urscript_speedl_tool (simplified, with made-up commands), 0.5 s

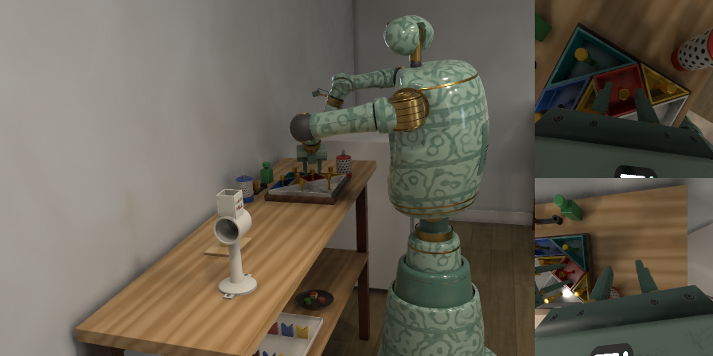R 185 538 2355, -41 91 8, 21 0 98, 40. L 129 651 2165, 2 91 41, 100 0 -6, 40. Base. Camera 709, -2 29 96, 100 7 0

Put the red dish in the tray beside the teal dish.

right: speedl(in_tool([0.000, 0.000, 0.000, 0.00, 0.00, 0.00]), a=5)
right: rq_move(163)
left: speedl(in_tool([0.016, 0.000, -0.044, 0.01, 0.00, -0.02]), a=5)
left: rq_move(162)
set_base([0.000, 0.000, 0.000])
